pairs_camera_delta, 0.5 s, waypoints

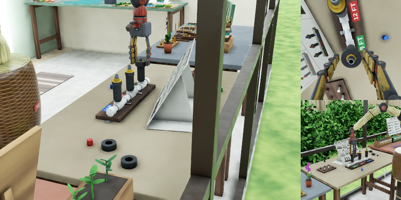R -44 -185 1680, 1 92 38, -85 -20 49, 63. Base. Camera 633, -1 -92 -38

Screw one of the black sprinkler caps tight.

position x=+0 y=+0 z=+1 rotation rx=-0.6 ry=-61.2 rz=-25.2 | base forward=+0 left=+0 turn_left=+0.0
